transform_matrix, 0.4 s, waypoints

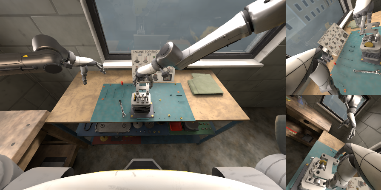R 536 1 268, 2 4 -100, 20 98 4, 49, tips 11 6 134, 16 94 135, 7 48 68, -11 47 60. L 579 286 298, 0 0 -100, -81 58 0, 104, tips 8 13 132, 25 -115 134, 7 -115 134, -11 -116 130. Base. Head 0 50. Camera 132 1 669, 64 0 -77, 0 -100 0
right matrix: -0.979 0.201 0.022 0.536 0.201 0.979 0.037 0.001 -0.014 0.041 -0.999 0.268; gripper: 0.049; thumb: 0.011 0.006 0.134; index: 0.016 0.094 0.135; middle: 0.007 0.048 0.068; ring: -0.011 0.047 0.060
left matrix: -0.582 -0.813 -0.003 0.579 -0.813 0.582 -0.002 0.286 0.003 0.001 -1.000 0.298; gripper: 0.104; thumb: 0.008 0.013 0.132; index: 0.025 -0.115 0.134; middle: 0.007 -0.115 0.134; ring: -0.011 -0.116 0.130
base: 0.000 0.000 0.000
head: -0.002 0.873

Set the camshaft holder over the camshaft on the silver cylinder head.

right matrix: -0.979 0.205 0.001 0.536 0.205 0.978 0.040 0.001 0.007 0.039 -0.999 0.264; gripper: 0.033; thumb: 0.012 0.032 0.132; index: 0.018 0.069 0.133
left matrix: -0.582 -0.813 -0.004 0.580 -0.813 0.582 -0.002 0.286 0.003 0.002 -1.000 0.298
base: 0.000 0.000 -0.001
